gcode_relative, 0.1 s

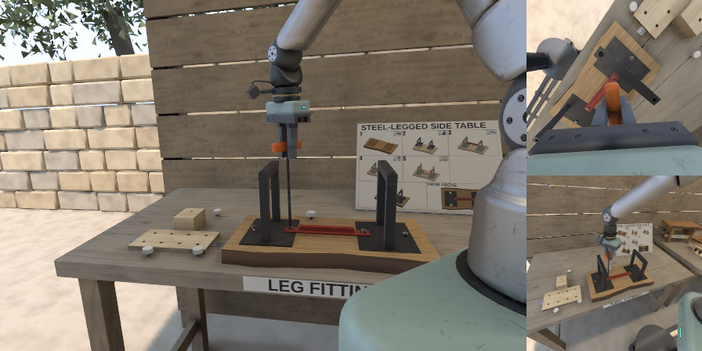R 573 -35 232, 0 0 -100, 100 8 0, 19. Camera -85 379 355, 86 -45 -22, -47 -88 -4

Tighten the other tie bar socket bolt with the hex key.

G91 G1 X0.1 Y-0.1 Z-0.5 A-0.2 B0.0 C-11.8 S10.9
